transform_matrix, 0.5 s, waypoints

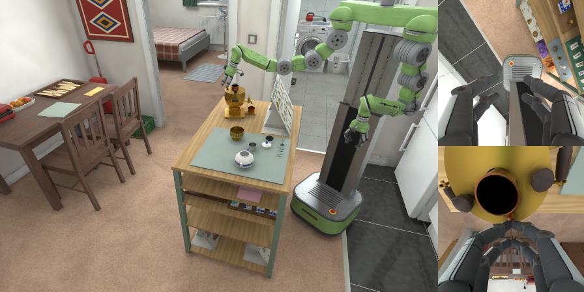R 485 -718 1093, 20 -29 -93, 82 57 0, 0, tips 18 -5 147, 18 8 147, -18 6 147, -18 -6 147. L 237 134 935, 0 0 -100, 0 -100 0, 40, tips 18 28 146, 18 -28 146, -18 -28 146, -18 28 146. Base. Camera 1596 585 1794, -51 -63 -58, -77 63 -2
right matrix: -0.532 0.823 0.199 0.485 0.769 0.568 -0.294 -0.718 -0.355 -0.003 -0.935 1.093; gripper: 0.000; thumb: 0.018 -0.005 0.147; index: 0.018 0.008 0.147; middle: -0.018 0.006 0.147; ring: -0.018 -0.006 0.147
left matrix: 1.000 0.000 0.000 0.237 0.000 -1.000 -0.002 0.134 0.000 0.002 -1.000 0.935; gripper: 0.040; thumb: 0.018 0.028 0.146; index: 0.018 -0.028 0.146; middle: -0.018 -0.028 0.146; ring: -0.018 0.028 0.146
base: 0.000 0.000 0.000

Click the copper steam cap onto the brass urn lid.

right matrix: -0.534 0.823 0.196 0.485 0.770 0.568 -0.288 -0.718 -0.349 -0.003 -0.937 1.096; thumb: 0.019 0.002 0.144; index: 0.018 -0.003 0.143; middle: -0.018 -0.004 0.142; ring: -0.018 0.004 0.142
left matrix: 1.000 0.000 -0.002 0.238 0.000 -1.000 -0.001 0.133 -0.002 0.001 -1.000 0.935; index: 0.018 -0.027 0.146; middle: -0.018 -0.027 0.146; ring: -0.018 0.027 0.146
